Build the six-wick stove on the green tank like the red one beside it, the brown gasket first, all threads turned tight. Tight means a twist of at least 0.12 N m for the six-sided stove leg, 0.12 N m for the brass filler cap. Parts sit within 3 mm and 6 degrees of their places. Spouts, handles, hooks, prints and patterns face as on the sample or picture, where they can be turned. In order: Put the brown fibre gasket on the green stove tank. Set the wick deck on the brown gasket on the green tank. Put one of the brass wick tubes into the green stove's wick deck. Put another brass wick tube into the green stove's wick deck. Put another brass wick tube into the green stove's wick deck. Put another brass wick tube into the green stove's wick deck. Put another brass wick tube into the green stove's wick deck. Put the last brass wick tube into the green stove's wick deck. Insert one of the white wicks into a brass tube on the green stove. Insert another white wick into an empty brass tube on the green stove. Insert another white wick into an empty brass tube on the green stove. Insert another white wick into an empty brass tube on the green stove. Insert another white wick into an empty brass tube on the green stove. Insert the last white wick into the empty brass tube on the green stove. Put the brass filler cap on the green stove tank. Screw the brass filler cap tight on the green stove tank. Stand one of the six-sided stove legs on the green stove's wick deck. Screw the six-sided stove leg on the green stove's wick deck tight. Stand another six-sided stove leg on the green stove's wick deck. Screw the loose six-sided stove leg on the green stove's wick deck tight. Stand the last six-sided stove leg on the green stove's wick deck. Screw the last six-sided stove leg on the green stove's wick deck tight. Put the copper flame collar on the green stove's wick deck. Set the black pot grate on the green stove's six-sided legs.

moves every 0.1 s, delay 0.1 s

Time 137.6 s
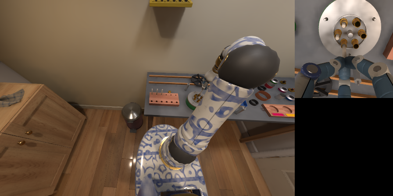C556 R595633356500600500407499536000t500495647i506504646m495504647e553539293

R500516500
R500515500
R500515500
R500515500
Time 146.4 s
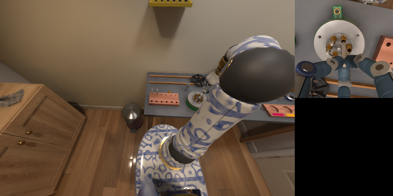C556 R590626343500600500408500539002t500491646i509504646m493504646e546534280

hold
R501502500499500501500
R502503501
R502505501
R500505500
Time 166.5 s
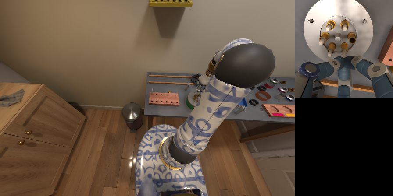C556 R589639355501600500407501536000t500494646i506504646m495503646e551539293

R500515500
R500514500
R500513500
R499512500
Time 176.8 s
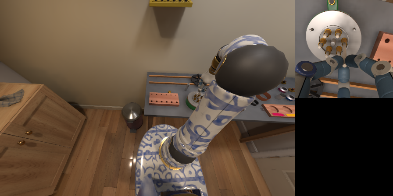C556 R586629348500600498407501536006t500490646i510506646m490506646e546535285

hold
Rt500499500
R500499500t500498501m499500501
R500497500t500498501i501501501m499501501
R500495500t500498501m498501501
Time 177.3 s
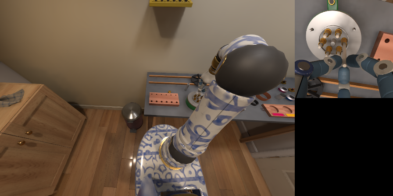C556 R586629348500600498407501536009t500488646i511506645m489506645e546535285

R500492499501500500500
R500490499502500500500t500499500
Rt500499500i501500500
hold
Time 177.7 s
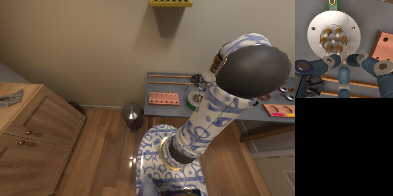C556 R586626348500600500407500536012t500486646i512507646m488507646e545535283

hold
Rt500505500i496498500m504498500
hold
Rm504497500
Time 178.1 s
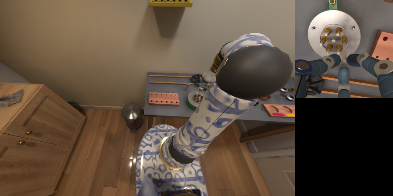C556 R586625348500600500407500536012t500486646i512507646m488507646e545535283

Rt500505500i496498500m504497500
Rt500505500i496498500m504497500
Ri496498500m504498500
Rt500501499i499499499m502499499
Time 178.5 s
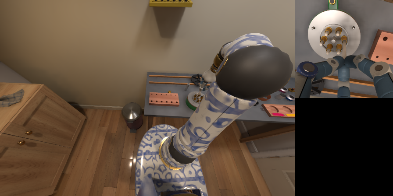C556 R586625348500600500407500536001t500492647i508505647m492504647e545535283

Rt500505498i495496497m506496497
R500501500i494496497
R500504500t500505498
R500507500
R500508500
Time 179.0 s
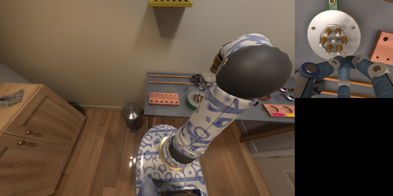C556 R586626348500600500407500536000t500493647i506504647m494504647e545535283

R499509500t500507497i493495496m507495496
R499512500i493496496m507496496
R500515500
R500515500
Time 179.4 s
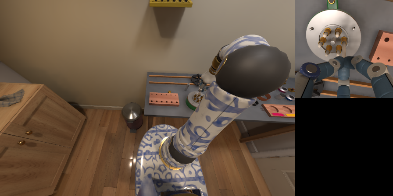C556 R586628348500600500407500536000t500494647i505503646m494503646e546535284

R500514500
R500514500
R500515500
R500515500
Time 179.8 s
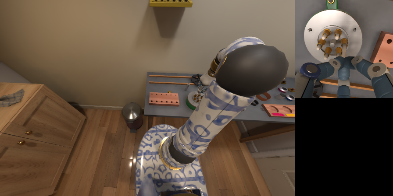C556 R586632348500600500407500536000t500494647i505504646m494503646e546535285

R500515500
R500514500
R500514500
R500515500
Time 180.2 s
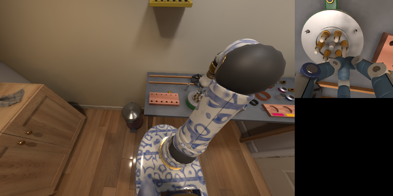C556 R586636348500600500407500536000t500495647i505504646m494503646e547536287

R500515500
R499515500
R499514500
R500514500
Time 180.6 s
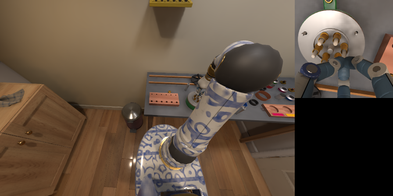C556 R586640349500600500407500536000t500494647i505504646m494504646e548537288

R500513500
R500512500
R500512500
R500512499i494496497m508497497
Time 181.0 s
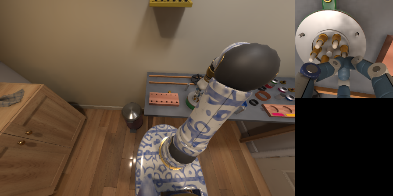C556 R586642349500600500407500537000t500495647i505504646m494503646e548537290

R500511499
R500511500
R500510500m507495496
hold
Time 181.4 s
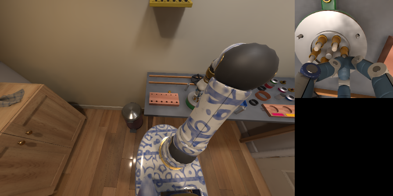C556 R586644349500600500407500537000t500495647i505504646m495504647e549538291

hold
R500506500
R500503500t500504498i495497498m506497497
R500501500t500502499i498499499m502499499
R500500500t500499500i501500500m499500500
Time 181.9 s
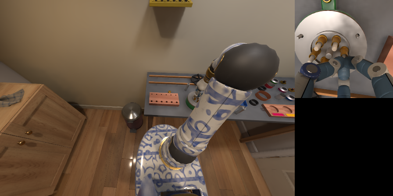C556 R586644348500600500407500537000t500494647i506504646m494503647e549537290

R500498500t500499500i501501500m499500500
R499496500t500498500i502501500m498501500
R498491501t500495500i504502500m496502500
R494487504500501500500t500492500i507504500m494503500
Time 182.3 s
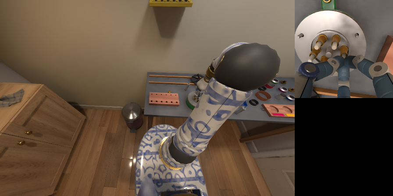C556 R586642348500600500407500536001t500492647i507505647m492504647e548537289

R485489510500502500500i505503500m495503500
R475496516500504500500t500499499i501500500m499501500
R465505524500505500500t500496499i504502500m496503500
R458513528500506501500t500491499i508504500m492505499
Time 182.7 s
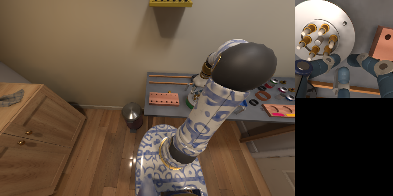C556 R578639353500600500409500540012t500486647i512507646m488507647e546537289

R454519531500506501500t500488500i510506500m490506500
R453522531501506500500
R454523530501506500500
R458523527501506501500i502501500m498501500
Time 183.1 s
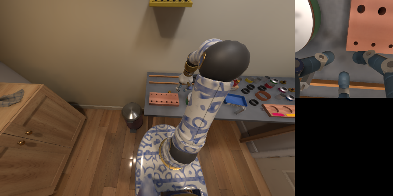C556 R559647366500600500412500548033t500475646i521512646m479512647e542540298

R466522523501505501500
R475520516500504500500
R485516510
R493512505
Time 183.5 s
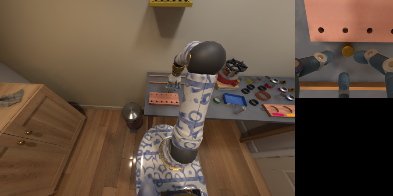C556 R546656375500600499416501554035t500474647i522513646m478513647e538545308

R498506501501500501500
hold
hold
R501504500
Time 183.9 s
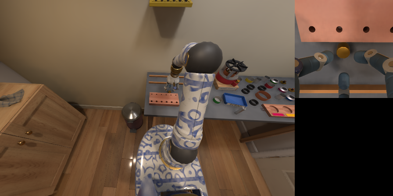C556 R545659375500600500416500554035t500474647i522513646m478513647e538547310

R501509500
R501514500
R500516499t500503500i498499500m502498500
R500512498t500502499i497498499m503498499
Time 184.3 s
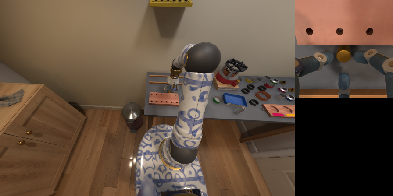C556 R545663375499600500416499554035t500474647i522513646m478513647e538548312

R500507497t500508497i491495496m510494496
Rt500501500i500500501m501500500
R500501499t500505499i494497498m506497498
Rt500508497i490494495m510494495
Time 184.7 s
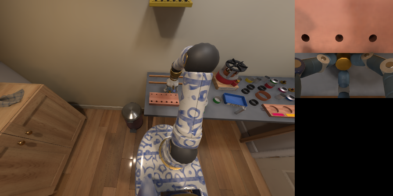C556 R545666374499600500416499554025t500479645i517511645m483510645e538549313

Rt500511496i487492494m513493494
Rt500508497i492494496m508495496
Ri492494496m508495496
Ri491494496
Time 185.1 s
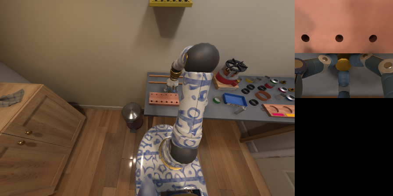C556 R545666374500600500416499554019t500481645i515509644m486508644e538549313

hold
hold
R500495500
R500489499
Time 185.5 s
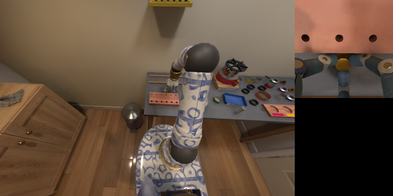C556 R545666374500600500416499554019t500481645i515509645m486508644e538549313

R503479497500502500500
R508471493500504500500
R518468483500508500500t500509496i490494495m509495496
R528469474500513500500t500511495i489493493m511494494
